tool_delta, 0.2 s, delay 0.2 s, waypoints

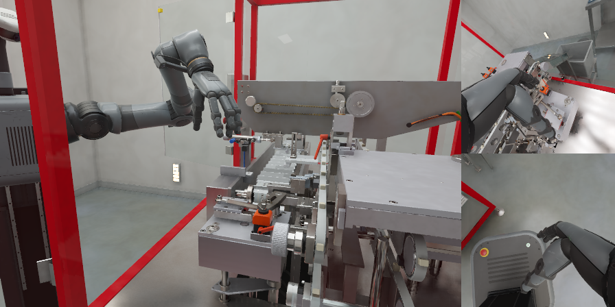R -759 875 682, 43 69 58, -4 66 -75, 96, tips 17 -13 122, 29 106 124, 6 107 125, -18 107 121. L -48 99 687, 1 100 -1, -61 1 79, 96, tips 17 13 122, 29 -106 123, 6 -107 125, -18 -107 121. Camera 1356, 0 23 97, 100 -1 0

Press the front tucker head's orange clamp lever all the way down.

R500500500 L530445531504497492500
